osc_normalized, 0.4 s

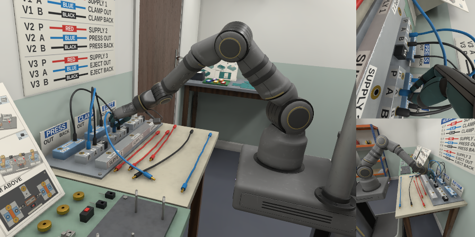R 632 -13 63, 56 -31 -77, 63 76 14, 0, tips 10 32 104, 14 49 106, 5 37 58. Base. Camera 173 791 402, 25 -92 -31, -96 -29 7

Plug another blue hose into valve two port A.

[-0.007, 0.004, 0.022, 0.000, 0.000, 0.000, 1.00, -0.005, -0.044, 0.006, -0.011, 0.043, 0.005, 0.000, -0.003, 0.014, 0.000, 0.000, 0.000]
